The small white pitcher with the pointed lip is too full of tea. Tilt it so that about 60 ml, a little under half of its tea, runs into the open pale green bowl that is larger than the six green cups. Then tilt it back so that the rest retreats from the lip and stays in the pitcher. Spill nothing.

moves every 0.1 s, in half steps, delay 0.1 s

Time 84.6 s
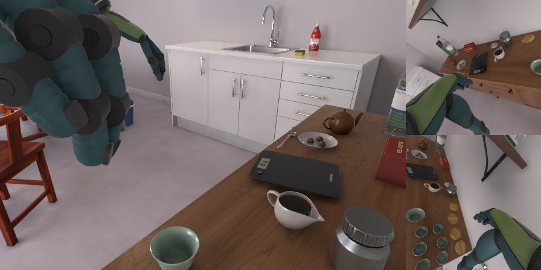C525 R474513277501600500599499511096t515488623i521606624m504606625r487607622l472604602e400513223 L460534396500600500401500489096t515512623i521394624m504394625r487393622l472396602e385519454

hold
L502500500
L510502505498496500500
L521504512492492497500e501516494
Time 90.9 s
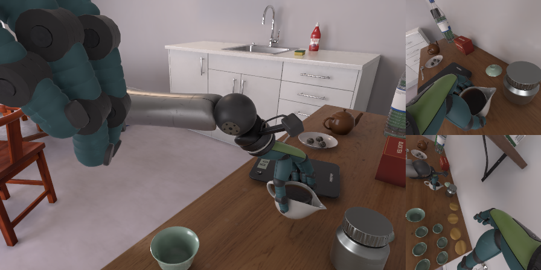C525 R474513277501600500599499511096t515488623i521606624m504606625r487607622l472604602e400513223 L546587357521594473421500439066t516493625i521412625m504411625r487416622l472416609e435542382

L500460500500502500500
L500472500
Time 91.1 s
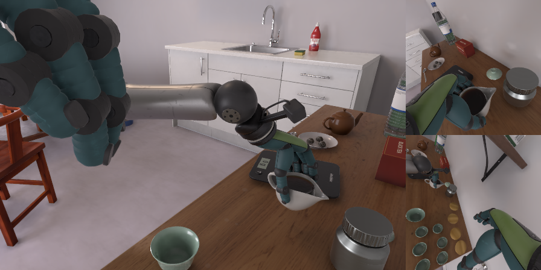C525 R474513277501600500599499511096t515488623i521606624m504606625r487607622l472604602e400513223 L546582357521594473421500439066t516493625i521412625m504411625r487416622l472416609e435541383

L500482500
hold
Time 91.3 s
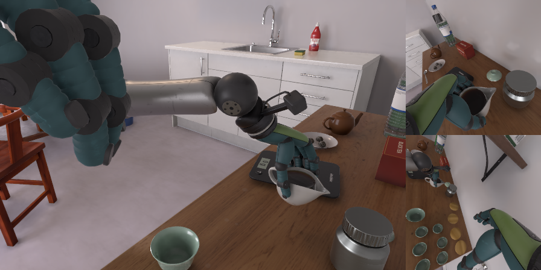C525 R474513277501600500599499511096t515488623i521606624m504606625r487607622l472604602e400513223 L546579357521594473420500440066t516493625i521412625m504411625r487416622l472416609e435541384

L500496500
hold
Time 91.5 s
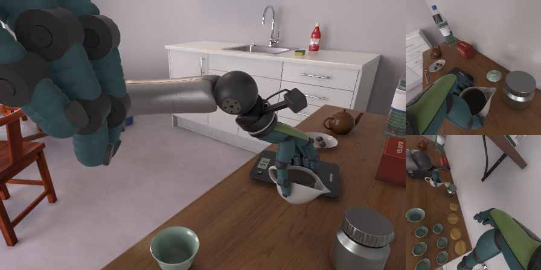C525 R474513277501600500599499511096t515488623i521606624m504606625r487607622l472604602e400513223 L546579357521594473420500440066t516493625i521412625m504411625r487416622l472416609e436540384

hold
hold
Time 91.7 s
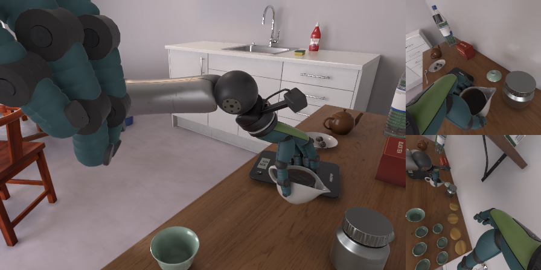C525 R474513277501600500599499511096t515488623i521606624m504606625r487607622l472604602e400513223 L546578357520594473420500440066t516493625i521412625m504411625r487416622l472416609e436540384

hold
hold
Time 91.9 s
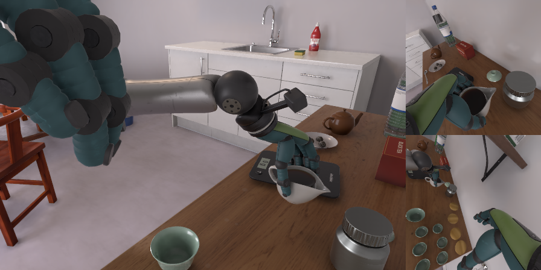C525 R474513277501600500599499511096t515488623i521606624m504606625r487607622l472604602e400513223 L546578357521594473420500440066t516493625i521412625m504411625r487416622l472416609e436540384

L496498500
L492498499500502500500
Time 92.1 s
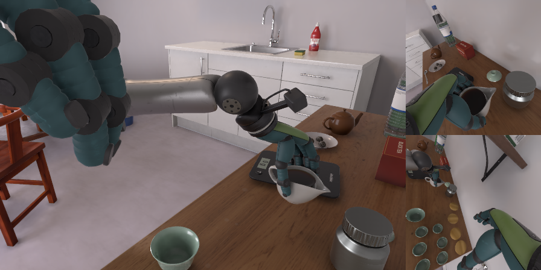C525 R474513277501600500599499511096t515488623i521606624m504606625r487607622l472604602e400513223 L546578357521594473420500440066t516493625i521412625m504411625r487416622l472416609e436540384

L486498497500506500500
L480498496502508500500e490510523
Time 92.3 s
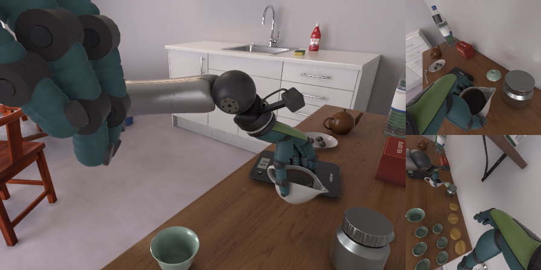C525 R474513277501600500599499511096t515488623i521606624m504606625r487607622l472604602e400513223 L545578357520594473419500441066t516493625i521412625m504411625r487416622l472416609e435541385

L472498496502512500500
L464496495502514500500
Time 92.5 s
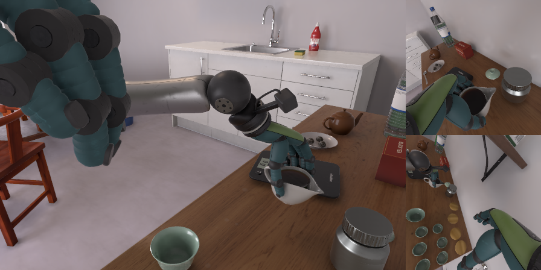C525 R474513277501600500599499511096t515488623i521606624m504606625r487607622l472604602e400513223 L542578356519594473417501444066t516493625i521412625m504411625r487416622l472416609e434542387

L458498494502516500500
L453496492502520500500
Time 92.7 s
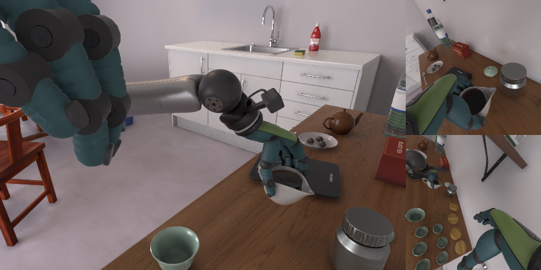C525 R474513277501600500599499511096t515488623i521606624m504606625r487607622l472604602e400513223 L538578356518594473414501448066t516493625i521412625m504411625r487416622l472416609e431544390

L445496491502524502500
L437496488502526502500
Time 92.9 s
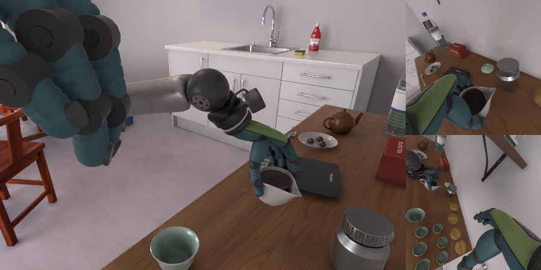C525 R474513277501600500599499511096t515488623i521606624m504606625r487607622l472604602e400513223 L532578355515595472410502456066t516493625i521412625m504411625r487416622l472416609e428547395

L433496488504528500500
L429496488504530500500
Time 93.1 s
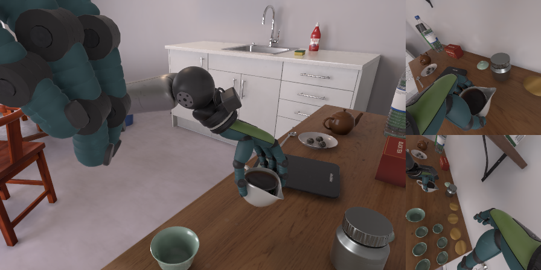C525 R474513277501600500599499511096t515488623i521606624m504606625r487607622l472604602e400513223 L525577353512595472406501465066t516493625i521412625m504411625r487416622l472416609e425549400

L427498488504530502500e467504553
L429498488504530502500
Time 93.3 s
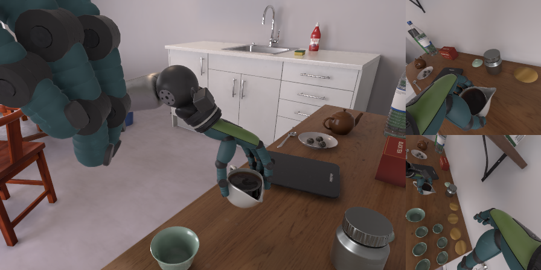C525 R474513277501600501599499511096t515488623i521606624m504606625r487607622l472604602e400513223 L516577352509596472403502476066t516493625i521412625m504411625r487416622l472416609e420551405

L433498486502528502500
L435500486502526502500
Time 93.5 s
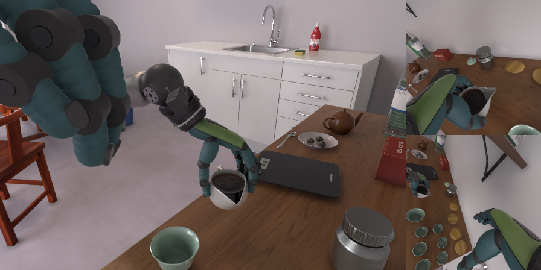C525 R474513277501600500599499511096t515488623i521606624m504606625r487607622l472604602e400513223 L510577351506596473401502484066t516493625i521412625m504411625r487416622l472416609e417551411

L443500489502524502500
L449500491502522502500
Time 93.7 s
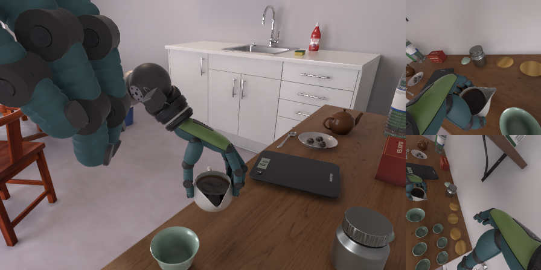C525 R474513277501600500599499511096t515488623i521606624m504606625r487607622l472604602e400513223 L503577349503596473400501494066t516493625i521412625m504411625r487416622l472416609e414551415

L457500492502520500500
L462500493502516500500
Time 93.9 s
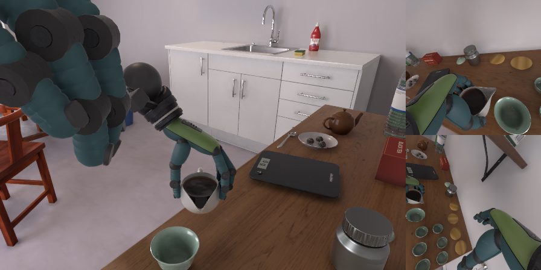C525 R474513277501600500599499511096t515488623i521606624m504606625r487607622l472604602e400513223 L496577348500596474400501504066t516493625i521412625m504411625r487416622l472416609e411551418

L470502495502512502500
L478500496500510502500
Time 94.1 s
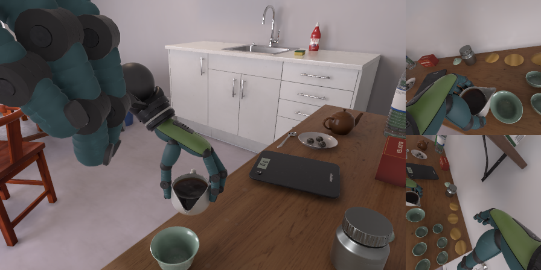C525 R474513277501600500599499511096t515488623i521606624m504606625r487607622l472604602e400513223 L492577347498597475400501510066t516493625i521412625m504411625r487416622l472416609e410550420

L484500497500506500500
L490498497500504500500
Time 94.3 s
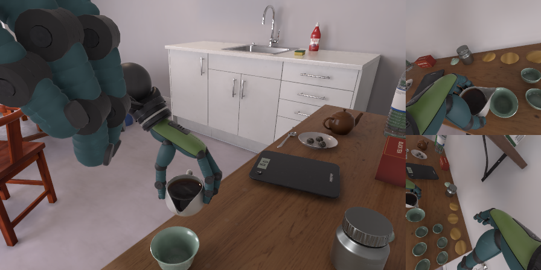C525 R474513277501600500599499511096t515488623i521606624m504606625r487607622l472604602e400513223 L490578347497597475401500513066t516493625i521412625m504411625r487416622l472416609e409550422

hold
hold
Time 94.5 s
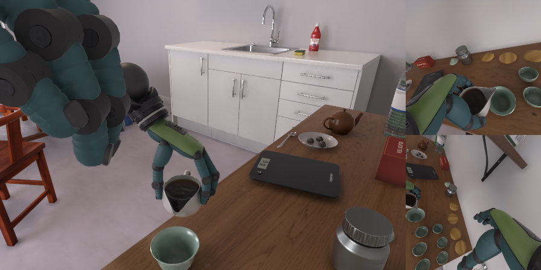C525 R474513277501600500599499511096t515488623i521606624m504606625r487607622l472604602e400513223 L489578347497597475401500514066t516493625i521412625m504411625r487416622l472416609e408550422

hold
L500500500502500500500
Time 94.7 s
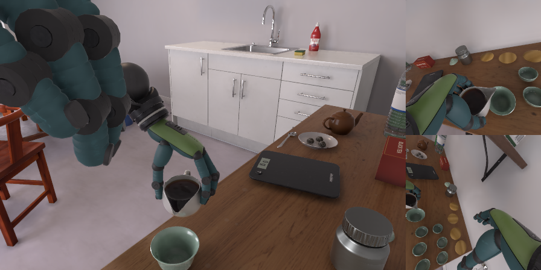C525 R474513277501600500599499511096t515488623i521606624m504606625r487607622l472604602e400513223 L489578347496597475401500514066t516493625i521412625m504411625r487416622l472416609e408550422

L498502500506500499500
L498504498512500499500
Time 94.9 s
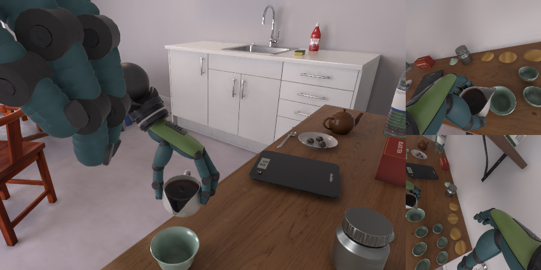C525 R474513277501600500599499511096t515488623i521606624m504606625r487607622l472604602e400513223 L489578347496597476401500514066t516493625i521412625m504411625r487416622l472416609e408550422

L498506496516500499500
L496508496518500500500
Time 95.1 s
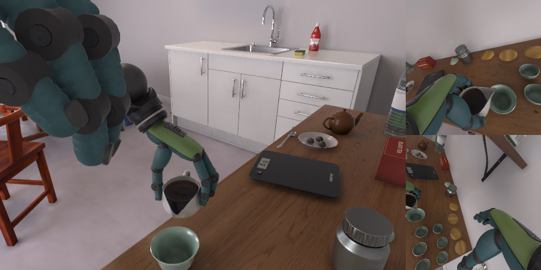C525 R474513277501600500599499511096t515488623i521606624m504606625r487607622l472604602e400513223 L489579347497598481401500514066t516493625i521412625m504411625r487416622l472416609e409550421

L496506498518500500500
L498504498518500498500
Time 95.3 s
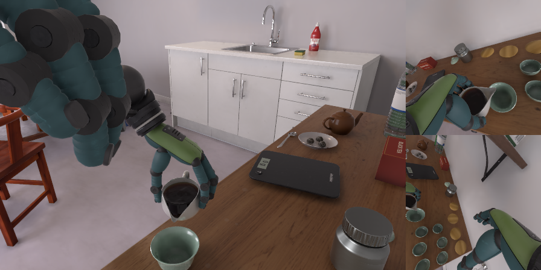C525 R474513277501600500599499511096t515488623i521606624m504606625r487607622l472604602e400513223 L488580346497599488401499514066t516493625i521412625m504411625r487416622l472416609e411550420

L498502498514500499500
L498498498512500499500
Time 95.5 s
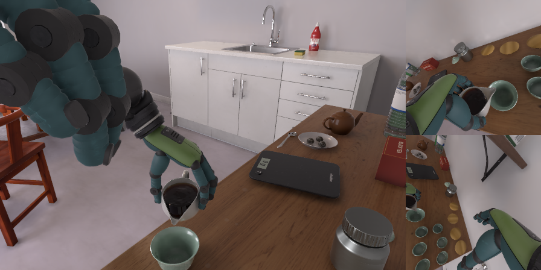C525 R474513277501600500599499511096t515488623i521606624m504606625r487607622l472604602e400513223 L488580346498600494401499514066t516493625i521412625m504411625r487416622l472416609e412550418

L500498500510500499500
L500500498508500499500
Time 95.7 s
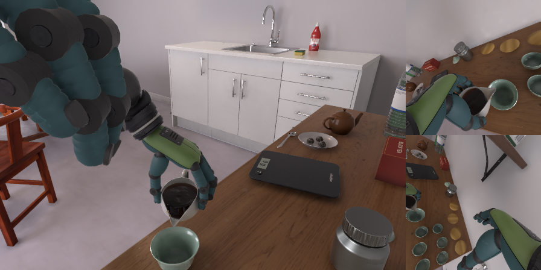C525 R474513277501600500599499511096t515488623i521606624m504606625r487607622l472604602e400513223 L488580346498600498401498514066t516493625i521412625m504411625r487416622l472416609e413550417

L500500498508500499500
L500498500508500499500
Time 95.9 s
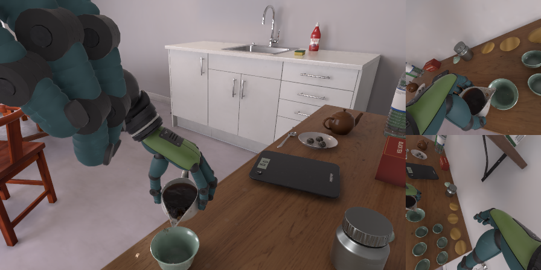C525 R474513277501600500599499511096t515488623i521606624m504606625r487607622l472604602e400513223 L488581346499600501401498514066t516493625i521412625m504411625r487416622l472416609e414550416

L500498500508500501500
L500498500506500501500
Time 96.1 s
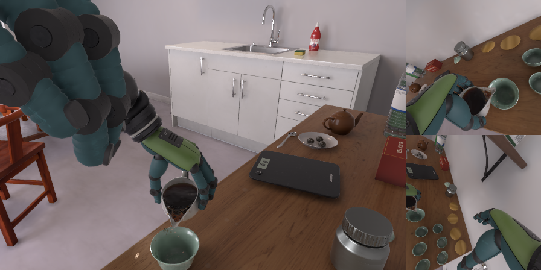C525 R474513277501600500599499511096t515488623i521606624m504606625r487607622l472604602e400513223 L488580347499600504401498514066t516493625i521412625m504411625r487416622l472416609e414550415

L500498500506500499500
L500498498508500499500
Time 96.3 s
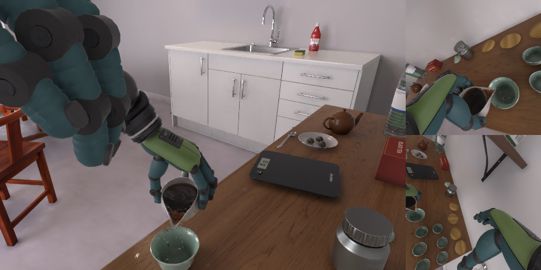C525 R474513277501600500599499511096t515488623i521606624m504606625r487607622l472604602e400513223 L488580347499600506401498514066t516493625i521412625m504411625r487416622l472416609e415550415

L500498498508500499500
L500498498506500499500
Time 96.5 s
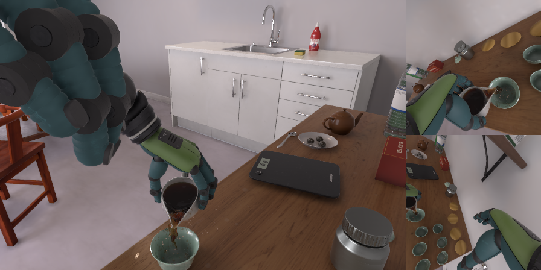C525 R474513277501600500599499511096t515488623i521606624m504606625r487607622l472604602e400513223 L488580346499600509401498514066t516493625i521412625m504411625r487416622l472416609e416550414

L498498500506500499500
L498498498508500501500
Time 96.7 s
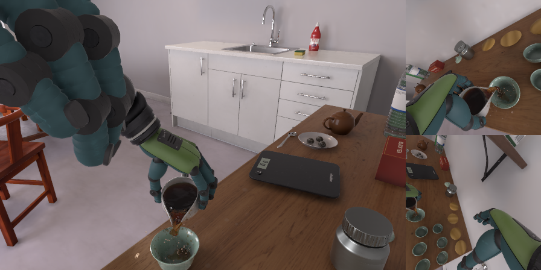C525 R474513277501600500599499511096t515488623i521606624m504606625r487607622l472604602e400513223 L488580347500599512401498514066t516493625i521412625m504411625r487416622l472416609e416550413

L500498498508500501500
L502498498506500499500
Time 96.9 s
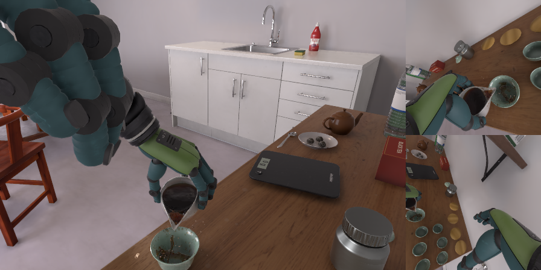C525 R474513277501600500599499511096t515488623i521606624m504606625r487607622l472604602e400513223 L488580346500599515401498514066t516493625i521412625m504411625r487416622l472416609e417550412

L500498500506500499500
L498498500506500501500
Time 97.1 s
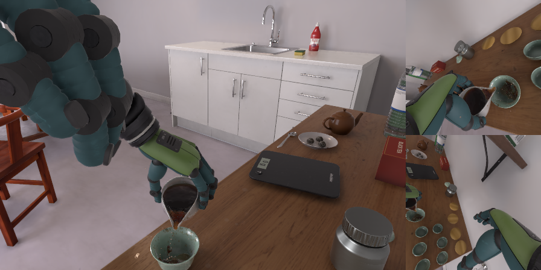C525 R474513277501600500599499511096t515488623i521606624m504606625r487607622l472604602e400513223 L488580346500599517401498514066t516493625i521412625m504411625r487416622l472416609e418550412

L498498498506500501500
L500498498506500499500
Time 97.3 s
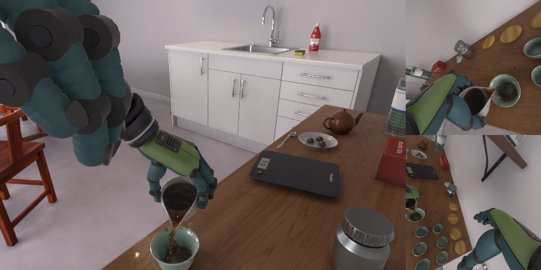C525 R474513277501600500599499511096t515488623i521606624m504606625r487607622l472604602e400513223 L488580347500598519401497514066t516493625i521412625m504411625r487416622l472416609e418549411

L500498498506500499500
L500498498506500499500
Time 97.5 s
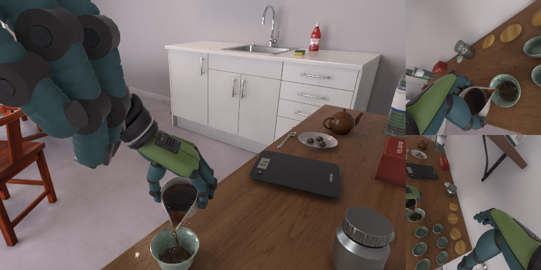C525 R474513277501600500599499511096t515488623i521606624m504606625r487607622l472604602e400513223 L488580346501598521401498514066t516493625i521412625m504411625r487416622l472416609e419549410

L500498496506500499500
L500498496506500501500
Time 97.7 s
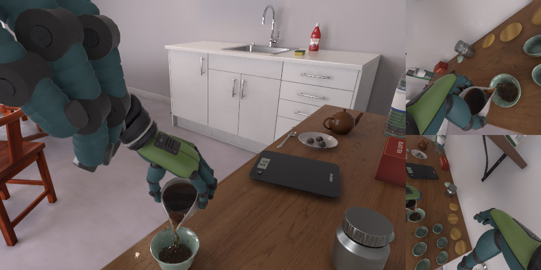C525 R474513277501600500599499511096t515488623i521606624m504606625r487607622l472604602e400513223 L488580346501597523401498514066t516493625i521412625m504411625r487416622l472416609e419549410

L498498498508500501500
L498498498506500499500
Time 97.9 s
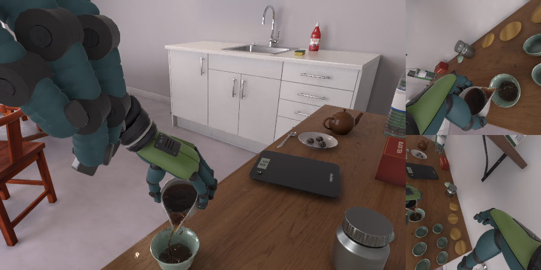C525 R474513277501600500599499511096t515488623i521606624m504606625r487607622l472604602e400513223 L488580346501597526401497514066t516493625i521412625m504411625r487416622l472416609e420549409

L500498498506500499500
L500498498506500501500
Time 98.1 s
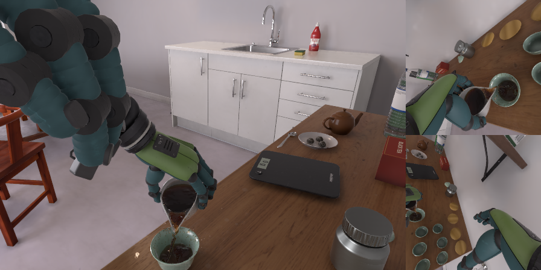C525 R474513277501600500599499511096t515488623i521606624m504606625r487607622l472604602e400513223 L488580346502596528401498513066t516493625i521412625m504411625r487416622l472416609e420549408

L500498496506500501500
L498498496506500499500
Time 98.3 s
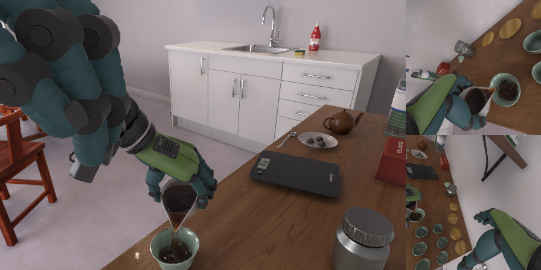C525 R474513277501600500599499511096t515488623i521606624m504606625r487607622l472604602e400513223 L488580346501595530401497513066t516493625i521412625m504411625r487416622l472416609e421549407

L498498498506500499500
L500498498
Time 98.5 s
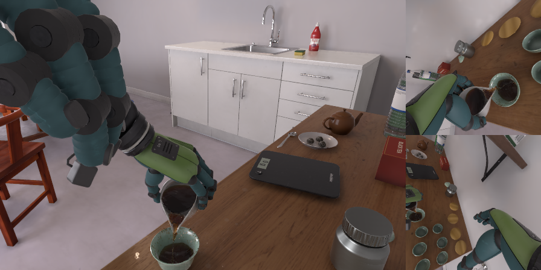C525 R474513277501600500599499511096t515488623i521606624m504606625r487607622l472604602e400513223 L488580345502594533401497513066t516493625i521412625m504411625r487416622l472416609e421549406

L500498498504500500500
L500498498506500501500
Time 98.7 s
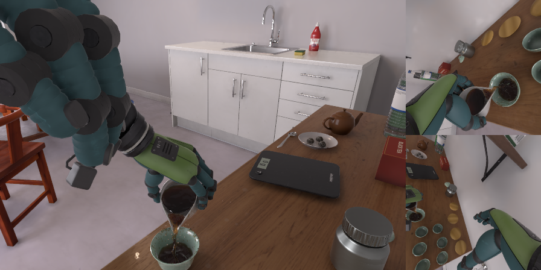C525 R474513277501600500599499511096t515488623i521606624m504606625r487607622l472604602e400513223 L488580345502594534401497513066t516493625i521412625m504411625r487416622l472416609e422549406

L500498498
L500498498504500498500
